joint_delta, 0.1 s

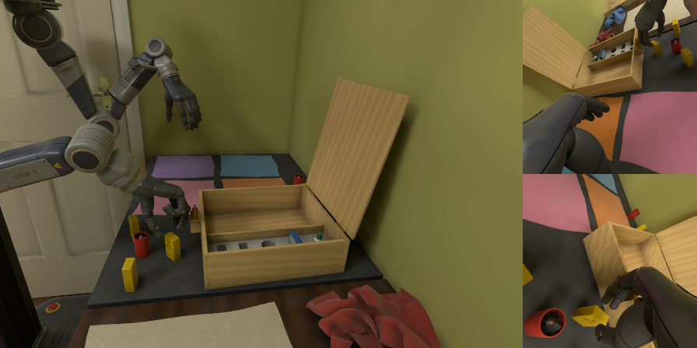R joints -4 -5 12 112 19 -72 -51, 429 -202 80, 16 -20 -97, 78 62 0, 28, tips 15 25 125, 24 68 126, 7 68 125, -10 40 66, -22 39 60. L joints 16 27 -3 110 40 -115 -44, 434 182 223, 0 0 -100, -57 82 0, 96, tips 15 12 123, 21 -106 124, 4 -106 125, -13 -107 122, -28 -104 102. Torso joints 613. Base. Camera 509 -787 469, 19 90 -40, 98 -18 5

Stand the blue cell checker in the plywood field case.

R499494498474503532492501t500500500i500500500m500500500r500500500l500500500 L500500500499500500500500 B500500500
